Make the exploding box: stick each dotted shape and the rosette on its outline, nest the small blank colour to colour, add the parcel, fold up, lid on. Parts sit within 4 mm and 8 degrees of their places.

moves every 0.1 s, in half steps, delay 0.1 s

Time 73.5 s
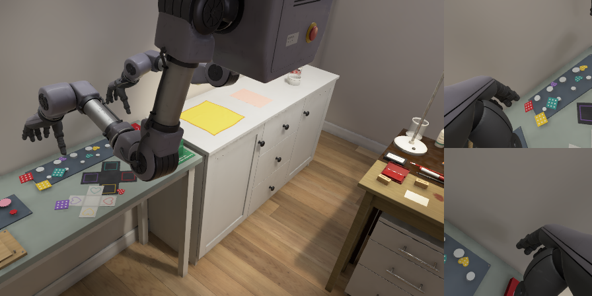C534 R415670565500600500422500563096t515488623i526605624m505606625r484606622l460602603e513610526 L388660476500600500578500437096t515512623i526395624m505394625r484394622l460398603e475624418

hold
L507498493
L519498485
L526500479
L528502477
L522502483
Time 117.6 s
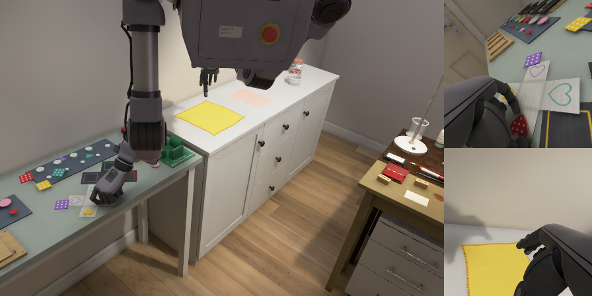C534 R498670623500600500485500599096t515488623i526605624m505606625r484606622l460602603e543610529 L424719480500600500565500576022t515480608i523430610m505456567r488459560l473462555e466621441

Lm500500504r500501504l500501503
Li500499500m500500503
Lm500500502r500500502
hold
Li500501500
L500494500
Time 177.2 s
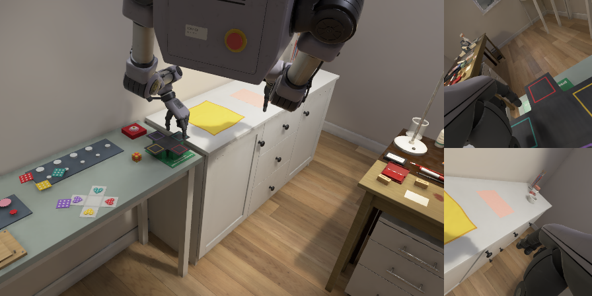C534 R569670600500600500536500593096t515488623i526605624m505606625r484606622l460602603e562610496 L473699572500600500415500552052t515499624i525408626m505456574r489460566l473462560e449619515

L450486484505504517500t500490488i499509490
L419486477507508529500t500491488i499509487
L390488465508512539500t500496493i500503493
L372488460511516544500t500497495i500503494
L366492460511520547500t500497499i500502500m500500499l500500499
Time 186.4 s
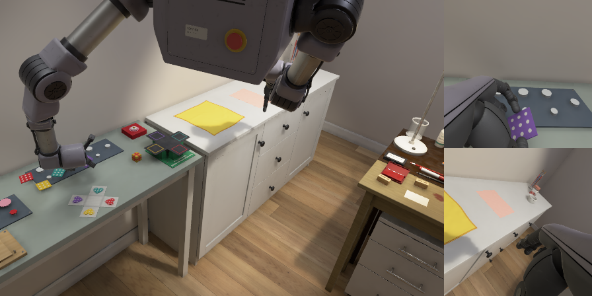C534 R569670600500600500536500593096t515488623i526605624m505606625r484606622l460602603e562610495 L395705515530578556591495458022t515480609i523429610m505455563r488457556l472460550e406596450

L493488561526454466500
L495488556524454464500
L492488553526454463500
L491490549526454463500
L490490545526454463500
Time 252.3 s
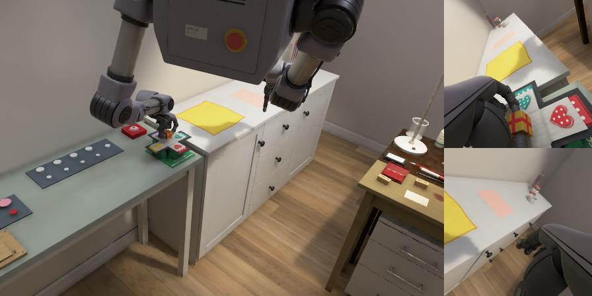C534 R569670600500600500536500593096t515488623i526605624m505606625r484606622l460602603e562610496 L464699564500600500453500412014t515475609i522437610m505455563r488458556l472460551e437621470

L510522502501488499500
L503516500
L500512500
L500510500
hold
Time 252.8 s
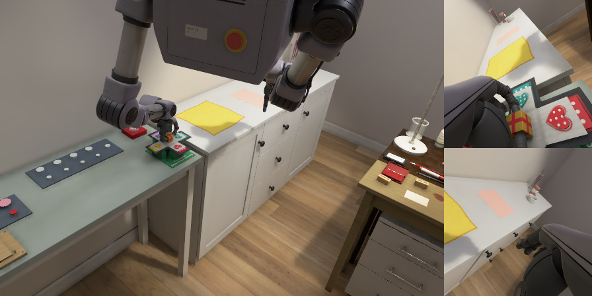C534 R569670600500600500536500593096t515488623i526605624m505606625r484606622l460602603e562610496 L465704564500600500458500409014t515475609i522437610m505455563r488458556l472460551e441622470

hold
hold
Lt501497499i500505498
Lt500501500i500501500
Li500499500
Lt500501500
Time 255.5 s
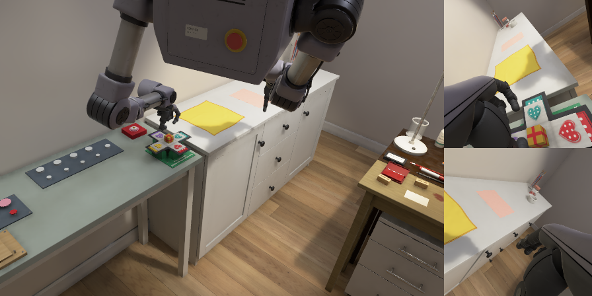C534 R569670600500600500536500593096t515488623i526605624m505606625r484606622l460602603e562610496 L465689564500600500458501409024t515481608i523426610m505456574r489460566l473462559e436620466

Lt544464497i504458505m500471546r500492533l500500515
Lt546445482i505446494m500419544r497451553l496476541
Lt524436467i505454485m500397515r492406533l486432536
Lt499448468i503476487m500421487r491404499l484421514
Li501490492r494439477l487438486
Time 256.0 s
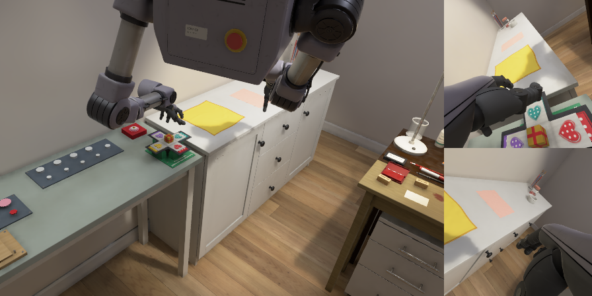C534 R569670600500600500536500593096t515488623i526605624m505606625r484606622l460602603e562610496 L465689564500600500458501409036t570419588i529366606m505370620r484394621l465422606e436620466

Lt492489494i500498498m500492494
Lt495502505i499506505m500524514r500504503l499495495
Lt492511513i498517514m500580512r505553522l505521513
Lt483517516i497522516m500604473r509597499l514566510
Lt477516513m500579445r508593457l516581475
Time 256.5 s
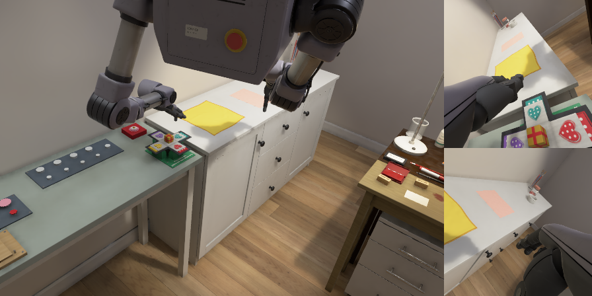C534 R569670600500600500536500593096t515488623i526605624m505606625r484606622l460602603e562610496 L465689564500600501458501409002t555406585i528372611m505405626r483387618l459392597e436620466

Lt483512507i499509505r504554442l511559453
Lt490507502i499508503m500504477l504522460
Lt496504501m500500493
Lm500499494r500499494l500500495
L499498499496502501500t498501500i500501501r500499495l500499496
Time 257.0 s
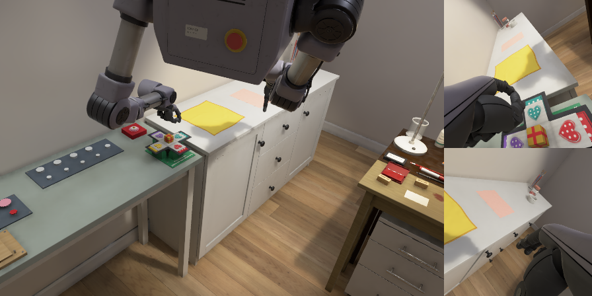C534 R569670600500600500536500593096t515488623i526605624m505606625r484606622l460602603e562610496 L465689564500600501458501409000t534421594i527389620m505461569r489463563l474465558e436620466

L493494495490506504500
L484490488480512510500
L473492479467520520500
L469494475458526525500
L467494473455526528500
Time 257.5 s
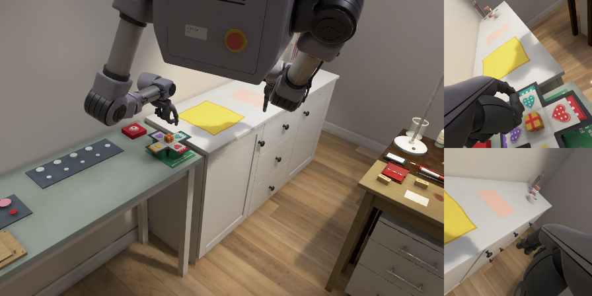C534 R569670600500600500536500593096t515488623i526605624m505606625r484606622l460602603e562610496 L462687561492599487452485414000t532422594i526390621m505460564r489462558l473464554e434620470

L471498475461524525500
L480500481474516519500
L489502488484510512500
L495502494
hold
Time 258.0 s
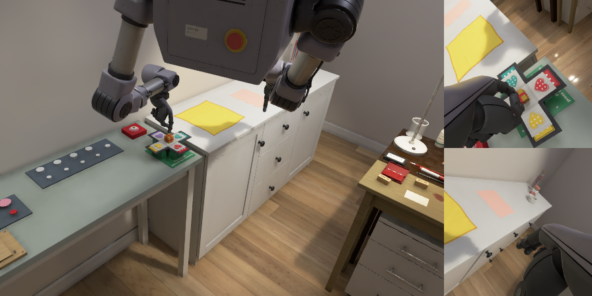C534 R569670600500600500536500593096t515488623i526605624m505606625r484606622l460602603e562610495 L455687555470588464444453432000t532422594i526390621m505460564r489462558l473464554e435622479

hold
hold
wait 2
L501498501
hold
hold
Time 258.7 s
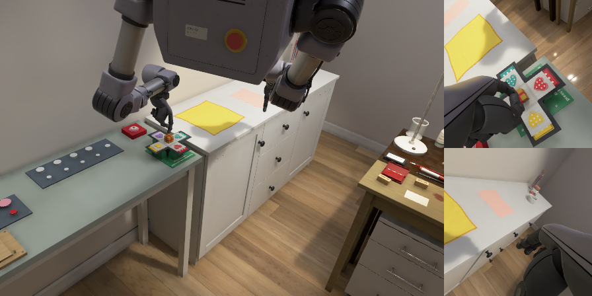C534 R569670600500600500536500593096t515488623i526605624m505606625r484606622l460602603e562610496 L455686555470588464444453432000t532422594i526390621m505460564r489462558l473464554e436622479

hold
L501510499
L501520499
L501524499
L499520501
L497520500
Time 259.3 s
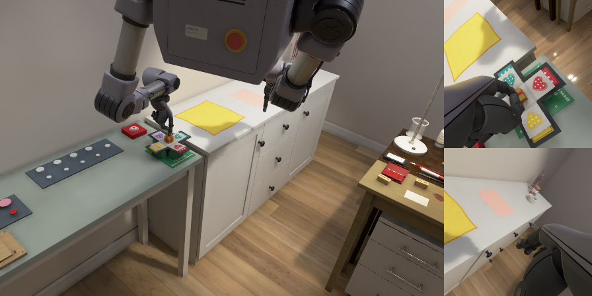C534 R569670600500600500536500593096t515488623i526605624m505606625r484606622l460602603e562610496 L455690554470588464444453432000t532422594i526390621m505460564r489462558l473464554e437622479

L499522499
L497526497
L496526496
L496526496i500497499
L499526496
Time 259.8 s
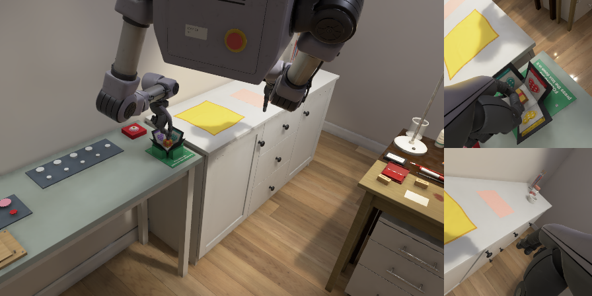C534 R569670600500600500536500593096t515488623i526605624m505606625r484606622l460602603e562610496 L454695554471589464444453432000t532422594i526393622m505460564r489462558l473464554e438622480

L499526496i500496498
L499524499i500496498
L500518500
L501512501
Li500500501
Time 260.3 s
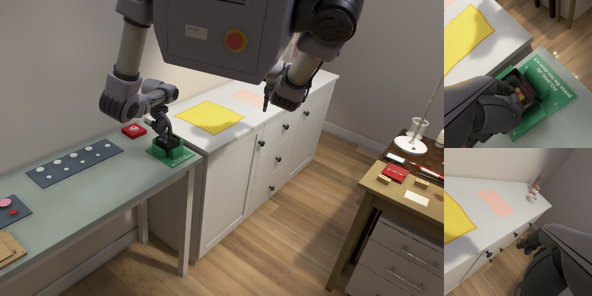C534 R569670600500600500536500593096t515488623i526605624m505606625r484606622l460602603e562610496 L454701554470588464444453432000t532422594i527389620m505460564r489462558l473464554e440623481

Li500500501
hold
hold
L499494499i500498499
L499484499i500499499
L499466499
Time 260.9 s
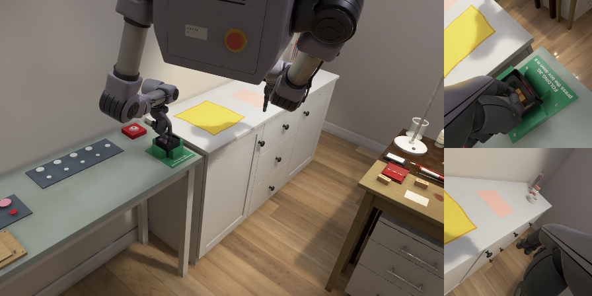C534 R569670600500600500536500593096t515488623i526605624m505606625r484606622l460602603e562610496 L454700554471589464444454432000t532422594i526390622m505460564r489462558l473464554e440623480

L500452500
L500442500
L500438500
L499440501
L500448500
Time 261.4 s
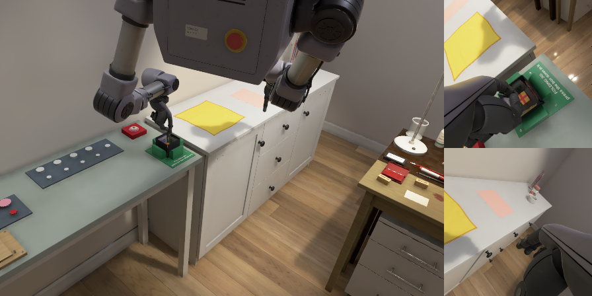C534 R569670600500600500536500593096t515488623i526605624m505606625r484606622l460602603e562610496 L454690554470588464444453432000t532422594i527389621m505460564r489462558l473464554e436622479

L500468500
hold
hold
hold
L500500500t500502502i500501500
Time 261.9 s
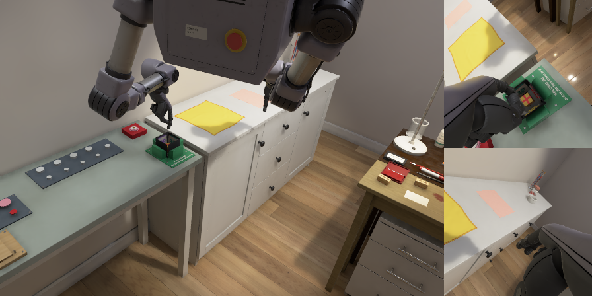C534 R569670600500600500536500593096t515488623i526605624m505606625r484606622l460602603e562610495 L454681554470588464444453432000t532422594i527389621m505460564r489462558l473464554e433621479

Lt499515515i500502501m500501512r500500501
Lt494547531i500503503m500490541r500499503l500499501
Lt488574528i500504503m500459557r500499504l500499503
Lt486569515m500435547r500498506l500499504
Lt488551500m500443522l500499504
Lt493525496r500499504
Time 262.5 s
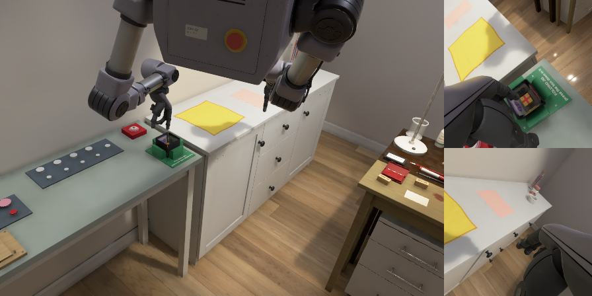C534 R569670600500600500536500593096t515488623i526605624m505606625r484606622l460602603e562610496 L454681554470588464444453432044t525475627i526393624m505441614r489462562l473464556e433621479

Lm500489499
hold
L499500501500498500500t499495501i500501500m500503500
L494500508503492497500t499495501i500503500m500501500
L484500518504482496500t500492502i500501500m500503500r500499499
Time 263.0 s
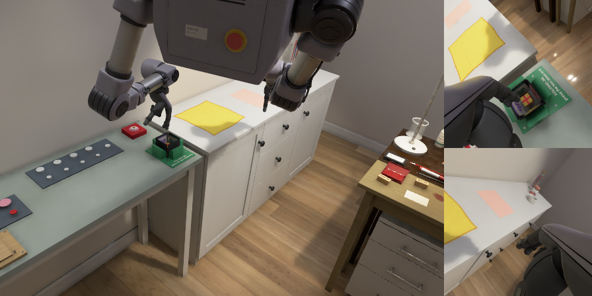C534 R569670600500600500536500593096t515488623i526605624m505606625r484606622l460602603e562610496 L454681554470588463444453432096t515511623i526398625m505395625r489460566l473463559e433621479

L470508533510464493500t500498500i500497499m500502500
L458518546515448492500i500498498m500504500
L451524556519436494500t500496501i500496499
L448524559522432494500t500501500i500495499r500500501
L446528563524430497500i500497498
